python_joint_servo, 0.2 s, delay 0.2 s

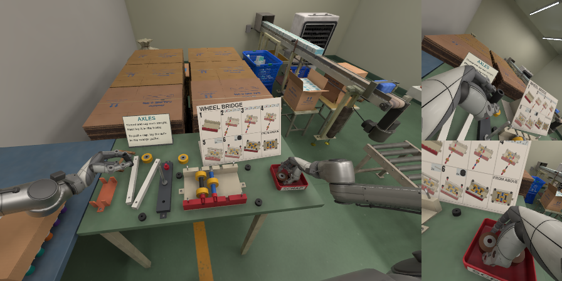R joints 13 84 -60 109 4 -12 108, 512 -413 24, 5 42 -91, 99 -13 0, 30, tips 13 17 134, 16 78 135, 7 48 68, -11 47 60. L joints 52 82 -82 127 131 23 26, 573 210 193, 19 -94 -30, -98 -20 0, 12, tips 16 -36 134, 26 -63 135, 7 -65 135, -11 -47 60. Torso joints 801. Base. Camera 135 -15 665, 71 -13 -69, -18 -98 0
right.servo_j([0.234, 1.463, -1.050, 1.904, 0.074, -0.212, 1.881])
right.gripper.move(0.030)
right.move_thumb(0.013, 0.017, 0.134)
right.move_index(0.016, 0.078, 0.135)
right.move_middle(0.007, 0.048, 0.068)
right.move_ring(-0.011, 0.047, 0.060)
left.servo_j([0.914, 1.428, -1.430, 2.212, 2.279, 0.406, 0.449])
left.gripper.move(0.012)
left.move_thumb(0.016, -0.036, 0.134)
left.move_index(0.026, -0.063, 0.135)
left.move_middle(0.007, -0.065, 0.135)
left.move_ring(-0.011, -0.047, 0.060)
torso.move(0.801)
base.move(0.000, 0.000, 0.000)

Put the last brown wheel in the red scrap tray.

right.servo_j([0.233, 1.460, -1.049, 1.901, 0.073, -0.212, 1.880])
right.gripper.move(0.032)
right.move_index(0.017, 0.081, 0.136)
right.move_ring(-0.011, 0.046, 0.060)
left.gripper.move(0.001)
left.move_thumb(0.010, -0.052, 0.129)
left.move_index(0.024, -0.056, 0.133)
left.move_middle(0.006, -0.057, 0.131)
